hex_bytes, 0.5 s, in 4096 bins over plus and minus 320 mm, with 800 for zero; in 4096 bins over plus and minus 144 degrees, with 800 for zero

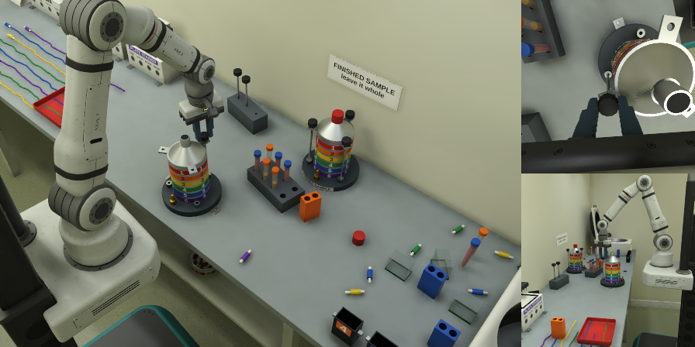R -154 1010 1114, 0 100 1, -85 0 -52, 25. Base. Camera 1203, 0 72 69, 100 0 0

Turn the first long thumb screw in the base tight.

8037FB800800801AB0DC9800800800
